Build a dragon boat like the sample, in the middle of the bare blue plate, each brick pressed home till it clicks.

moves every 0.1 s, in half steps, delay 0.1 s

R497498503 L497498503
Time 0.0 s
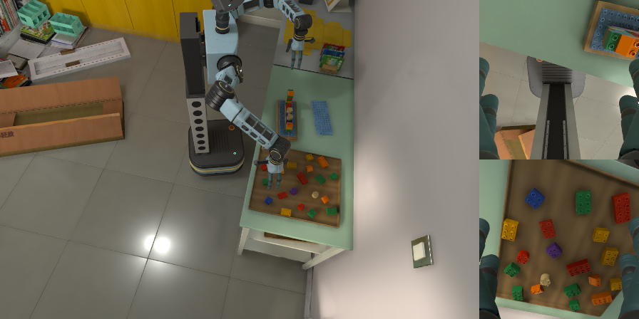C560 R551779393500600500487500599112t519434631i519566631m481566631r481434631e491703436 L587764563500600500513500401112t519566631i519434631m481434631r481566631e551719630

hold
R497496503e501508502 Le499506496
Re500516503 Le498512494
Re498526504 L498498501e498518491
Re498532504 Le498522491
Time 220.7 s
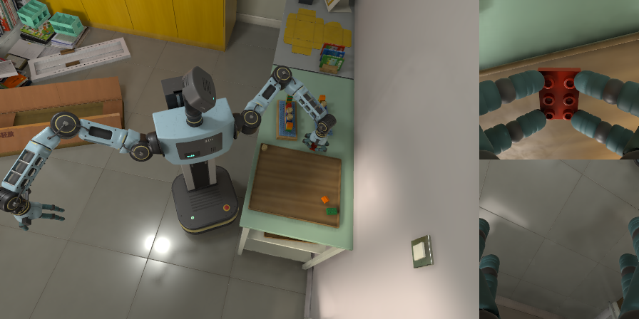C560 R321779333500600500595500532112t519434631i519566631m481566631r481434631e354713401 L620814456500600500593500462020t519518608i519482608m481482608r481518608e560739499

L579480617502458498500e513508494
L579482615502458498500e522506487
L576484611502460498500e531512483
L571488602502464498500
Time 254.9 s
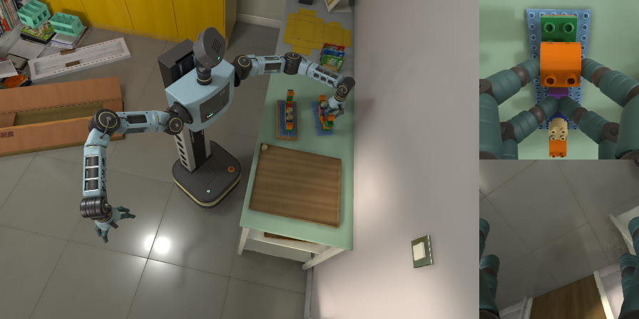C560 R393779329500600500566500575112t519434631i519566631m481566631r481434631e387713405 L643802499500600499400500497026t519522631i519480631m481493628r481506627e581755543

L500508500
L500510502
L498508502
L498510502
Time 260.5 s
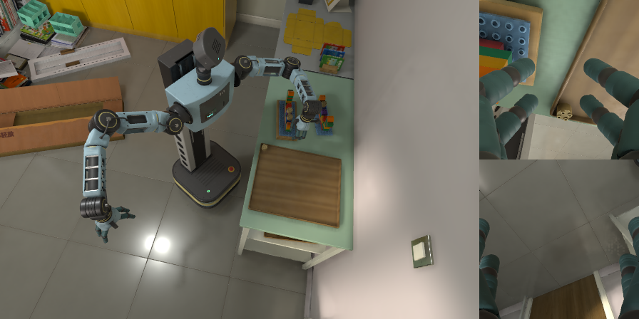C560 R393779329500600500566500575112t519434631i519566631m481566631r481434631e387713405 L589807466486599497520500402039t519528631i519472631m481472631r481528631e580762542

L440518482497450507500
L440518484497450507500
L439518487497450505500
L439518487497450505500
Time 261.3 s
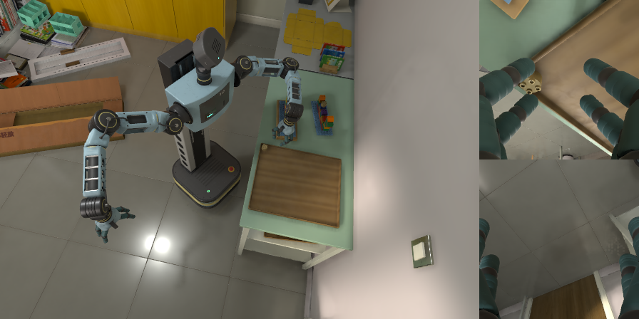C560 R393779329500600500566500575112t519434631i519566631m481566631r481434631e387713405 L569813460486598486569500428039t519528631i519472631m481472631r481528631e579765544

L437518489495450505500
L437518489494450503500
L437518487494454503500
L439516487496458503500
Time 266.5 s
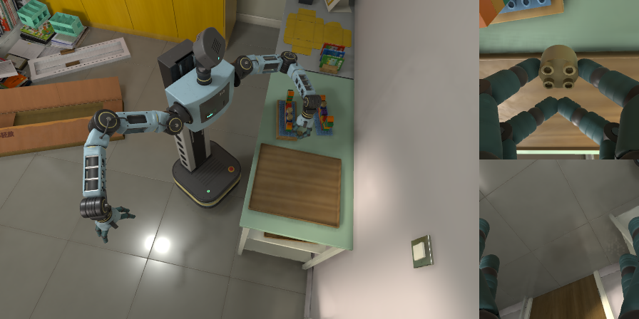C560 R393779329500600500566500575112t519434631i519566631m481566631r481434631e387713405 L603806468494597476598501479025t519521630i519479631m481493626r481505626e577760552

L610454582502486498500
L604454591502486498500
L595456599500486500500
L590456606500486500500
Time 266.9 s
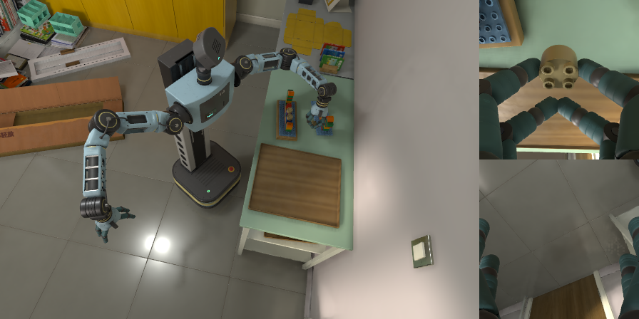C560 R393779329500600500566500575112t519434631i519566631m481566631r481434631e387713405 L620799482496597476599501487025t519521630i519479631m481493626r481505626e576757555

L585460613500486500500
L580464616502486498500
L575482611502486498500t500488496i500521491m500505497r500495497
L567504602502488498500
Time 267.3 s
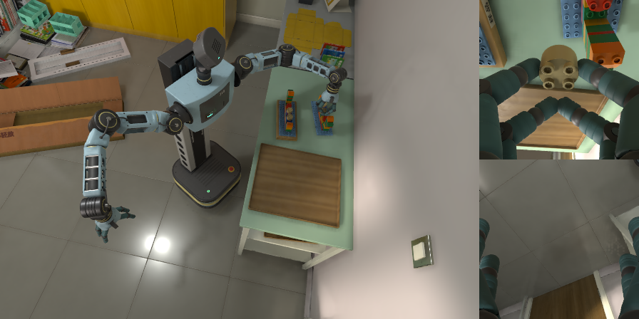C560 R393779330500600500566500575112t519434631i519566631m481566631r481434631e387713405 L634793500498597475600501495025t519521630i519479631m481493626r481505626e574754558

L556538585502488500500
L542566566502490500500t500487496i500522491m500507497r500494497
L526582544502490500500t500486496i500523491m500508497r500493497
L515582526502492498500t500486495i500524490m500508496r500492496
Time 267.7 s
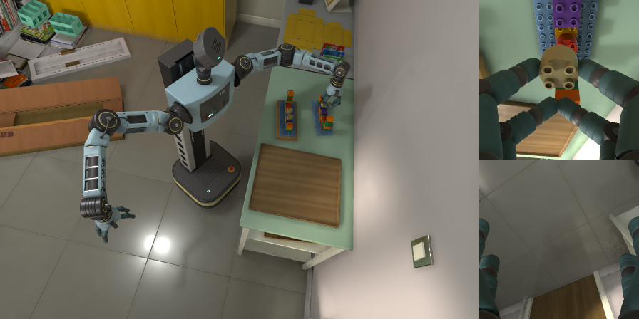C560 R394779330500600500566500575112t519434631i519566631m481566631r481434631e387713405 L642801512499597475600501500025t519521630i519479631m481493626r481505626e574756559

L504566513i500523490
L501548506i500522491m500507497r500493497
L498530502
L498518500
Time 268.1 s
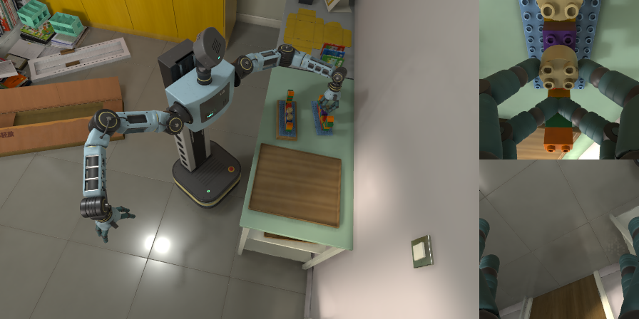C560 R394779330500600500566500575112t519434631i519566631m481566631r481434631e387713405 L643810514500597476600500503025t519521630i519479631m481493626r481505626e573757559

Lt500487496m500506497r500494497
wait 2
Lt500488496i500521492m500505497r500495497
hold
Li500520492
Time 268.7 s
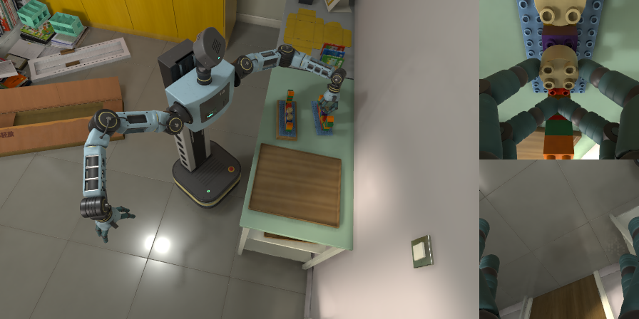C560 R394779330500600500566500575112t519434631i519566631m481566631r481434631e387713405 L643812513500597476600500503025t519521630i519479631m481493626r481505626e573757559

L498500502i500521491
L499502504
L499506504t500487496i500522491m500507497r500493497
L501508504
L500508502
L498508502
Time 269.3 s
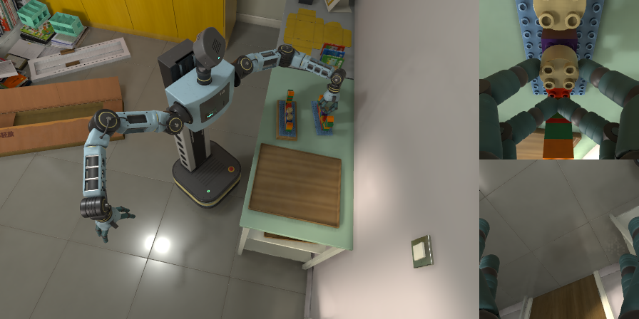C560 R394779330500600500566500575112t519434631i519566631m481566631r481434631e387713405 L643813514500597476600500503025t519521630i519479631m481493626r481505626e573758559

L498508502
L498508502
L498508500
Li500521492m500506497r500495497
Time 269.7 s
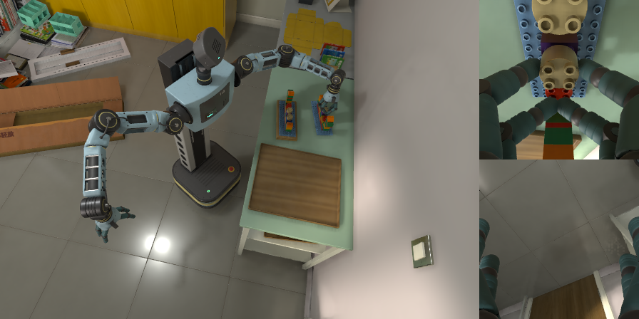C560 R393779330500600500566500575112t519434631i519566631m481566631r481434631e387713405 L643814514501597476600500503025t519521630i519479630m481493626r481505626e573758559

hold
hold
L500510502t500480492i500531485m500515491r500485491
L498516502t500475489i500537479m500522486r500479486
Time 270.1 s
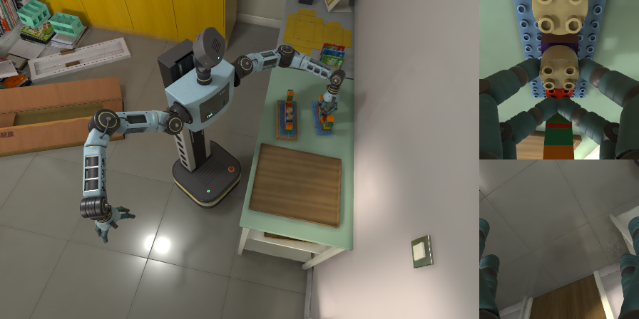C560 R393779329500600500566500575112t519434631i519566631m481566631r481434631e387713405 L643814514501597476600500503025t519521630i519479630m481493626r481505626e573758559

L498522502i500538478r500479486
L498524500t500474488i500540477m500523485r500478485
hold
hold
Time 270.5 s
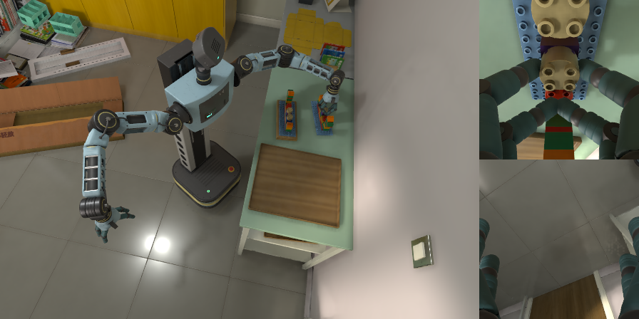C560 R393779329500600500566500575112t519434631i519566631m481566631r481434631e387713405 L643815514501597476600499503024t519521630i519480630m481494626r481504625e573758559

L500520502
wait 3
L500510502t500486496i500521492m500512494r500488494
L500502500t500501500i500501500m500499500r500499500
L500500500t500502500i500498500m500498500r500502500
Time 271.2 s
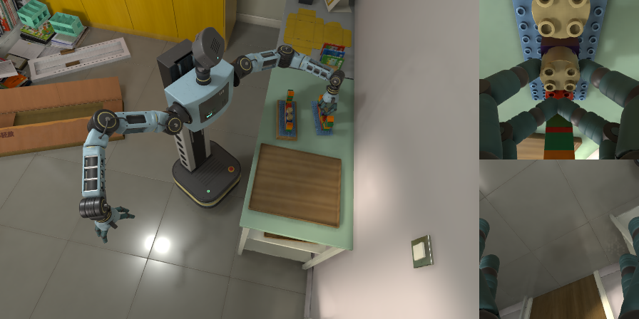C560 R393779329500600500566500575112t519434631i519566631m481566631r481434631e387713405 L643815514501597477600500503027t519522630i519479630m481492627r481505626e573759559

L500498500t500504500i500496500m500496500r500504500
L498496502t500508500i500492500m500487502r500516502
L498492502t500503501i500497501m500490503r500512503
L496484503t500513501i500487501m500479504r500523504
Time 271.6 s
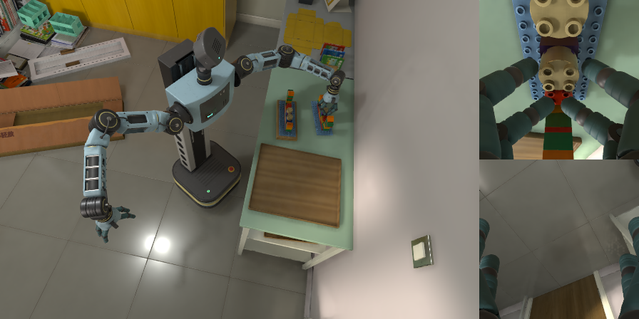C560 R394779329500600500566500575112t519434631i519566631m481566631r481434631e387713405 L643815514500597476600500503039t519528630i519473630m481483628r481515628e573758559

L498472500t500513501i500487501m500478503r500523503
L498452500t500510500i500488500m500481502r500520502
L497436494
L488428480t500501500m500494500r500506500
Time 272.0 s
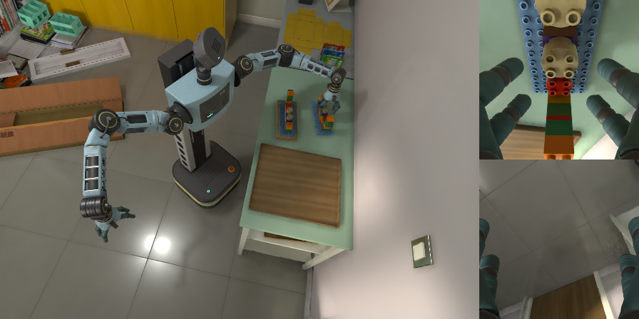C560 R394779330500600500566500575112t519434631i519566631m481566631r481434631e387713405 L643809514501597476600500503062t519540631i519461631m481463631r481537631e573757560

L480430459e505480495
L470444436e508490488
L463460419r500501500e509496484
L461476420e511500482
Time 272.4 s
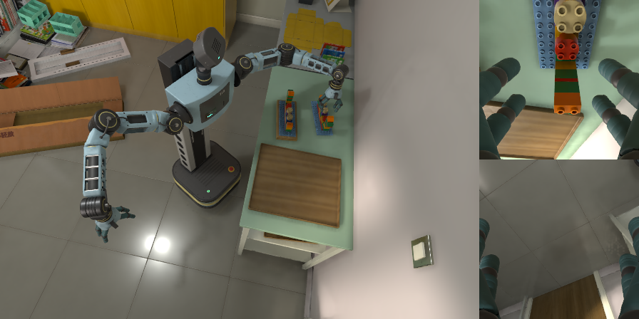C560 R393779330500600500566500575112t519434631i519566631m481566631r481434631e387713405 L638799503501597476600500503064t519540631i519460631m481460631r481540631e574755558

L465486427e509504482
L474494446
L481498463
hold
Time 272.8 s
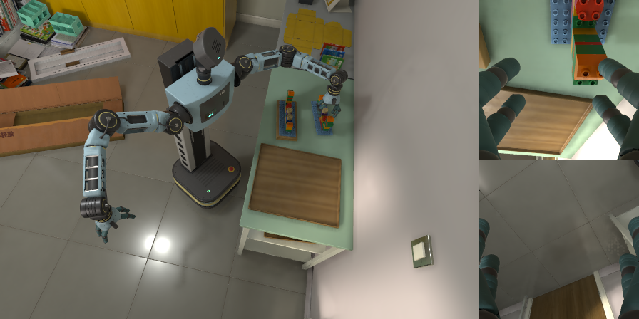C560 R393779329500600500566500575112t519434631i519566631m481566631r481434631e387713405 L634797494501597476600500503064t519540631i519460631m481460631r481540631e576755556

L495500493
hold
hold
hold
L496486499
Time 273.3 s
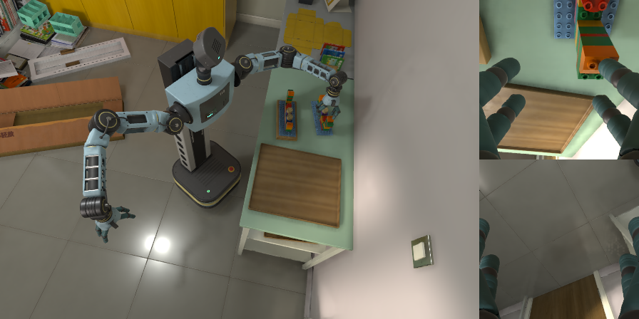C560 R393779329500600500566500575112t519434631i519566631m481566631r481434631e387713405 L634797493501597476600500503064t519540631i519460631m481460631r481540631e576756556

L493470493
L487442486
L482424481
L480414477
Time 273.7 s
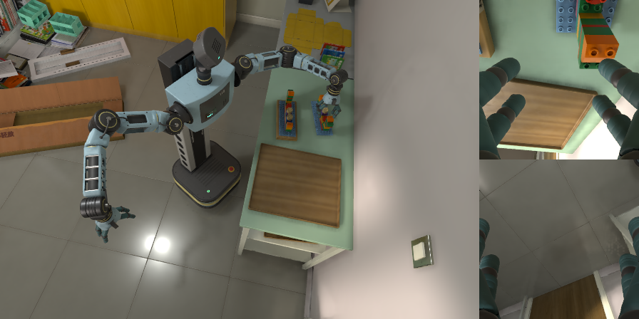C560 R394779330500600500566500575112t519434631i519566631m481566631r481434631e387713405 L632790491501597476600500503064t519540631i519460631m481460631r481540631e576754554

L480418479
L485436484
L490454490
L493474495
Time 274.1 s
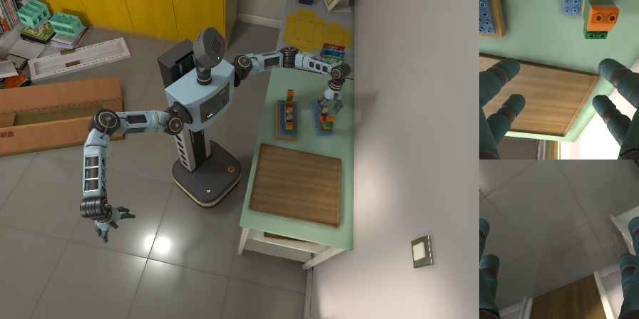C560 R393779329500600500566500575112t519434631i519566631m481566631r481434631e387713405 L630779488501597476600500503064t519540631i519460631m481460631r481540631e578752551

hold
hold
hold
hold
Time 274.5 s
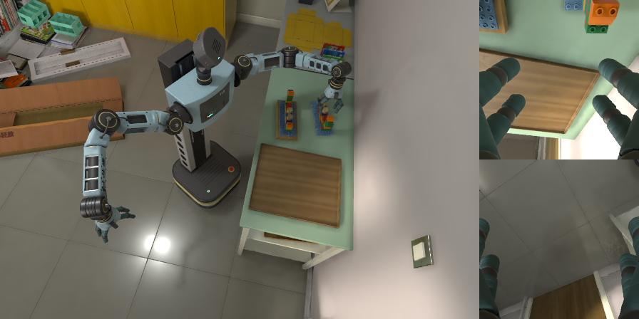C560 R393779329500600500566500575112t519434631i519566631m481566631r481434631e387713405 L629777488501597476600500503064t519540631i519460631m481460631r481540631e578752551

hold
hold
hold
hold
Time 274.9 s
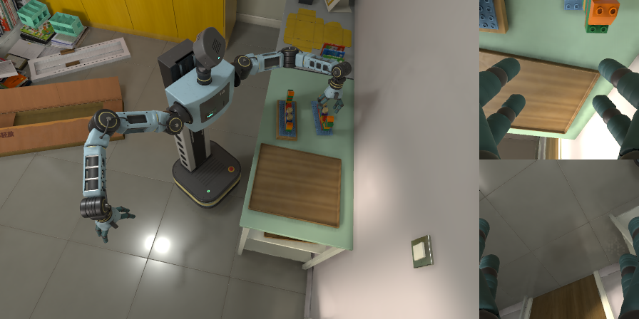C560 R393779329500600500566500575112t519434631i519566631m481566631r481434631e387713405 L629777488500597476600500503064t519540631i519460631m481460631r481540631e578752551

hold
hold
hold
hold
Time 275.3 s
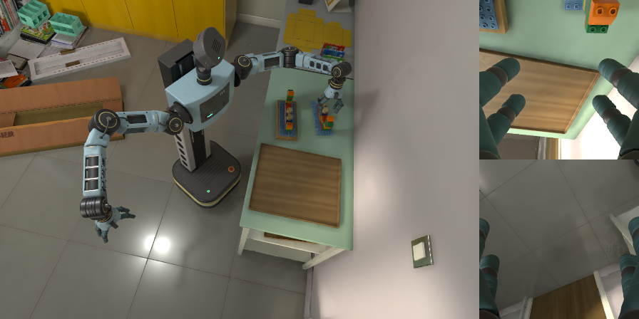C560 R393779329500600500566500575112t519434631i519566631m481566631r481434631e387713405 L629777488500597476600500503064t519540631i519460631m481460631r481540631e578752551

done
